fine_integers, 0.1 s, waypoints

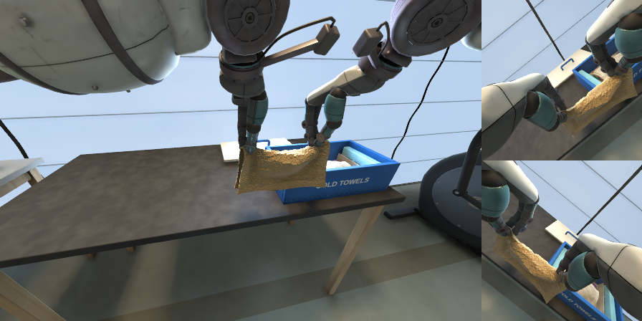R 608 -282 256, -1 -1 -100, 99 14 -1, 0, tips 21 56 150, 29 67 153, 6 69 153. L 611 -108 257, 0 0 -100, -99 17 0, 0, tips 23 -53 151, 30 -73 154, 5 -71 153. Base. Head -11 29. Camera 275 -17 407, 86 -17 -48, -20 -98 0
60769,-28192,25594,20614,23704,-169,0,2054,5632,14953,2870,6733,15336,587,6931,15253,61132,-10763,25685,20209,-23990,8,0,2262,-5285,15104,3040,-7304,15393,549,-7080,15293,0,0,0,-2001,4993

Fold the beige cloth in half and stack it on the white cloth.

60854,-28221,25550,20636,23663,-197,0,2514,7659,14029,2876,5031,14559,671,6342,14986,61191,-10761,25670,20198,-24115,14,0,2514,-7666,13968,2929,-5314,14573,651,-6532,15021,-2,-3279,16,-2137,4994
